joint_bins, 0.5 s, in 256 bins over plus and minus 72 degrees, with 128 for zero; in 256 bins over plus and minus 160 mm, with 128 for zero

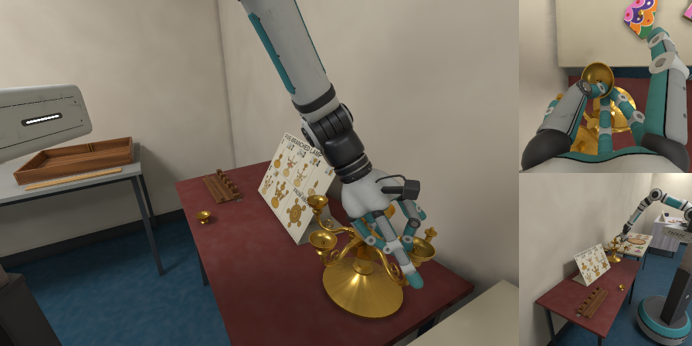R joints -30 62 88 -77 27 -56, 681 233 234, 52 -21 -83, -75 35 -56, 1, tips 0 -7 145, 89 -29 145, 6 7 147, -6 7 148, -89 -29 145. Torso joints 898. Base. Camera 501 -153 544, -15 91 -40, 99 14 -7

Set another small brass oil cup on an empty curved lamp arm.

128 131 126 126 128 130 0 128 128 128 128 128 128 128 128 128 127 129 129 128 128 128 128 128 128 128
